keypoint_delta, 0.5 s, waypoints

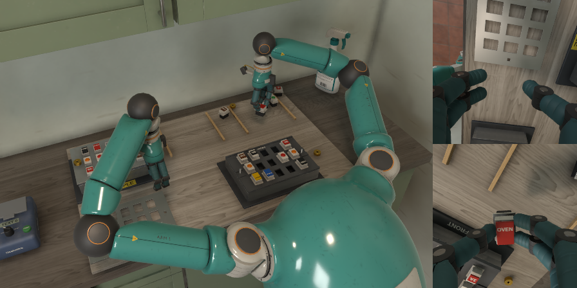R 128 834 1143, -1 100 0, 55 0 84, 17, tips 0 -17 145, 12 17 147, -12 17 147. L -189 788 759, 0 100 0, -48 -1 88, 41, tips 0 29 146, 12 -28 147, -12 -29 146. Base. Camera 1880, -2 66 75, 100 3 0

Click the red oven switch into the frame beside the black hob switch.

R522500429526500507473500488t500512495i500491497m500490496 L500500500498500504502500496t500500500i500500500m500500500 B500500500
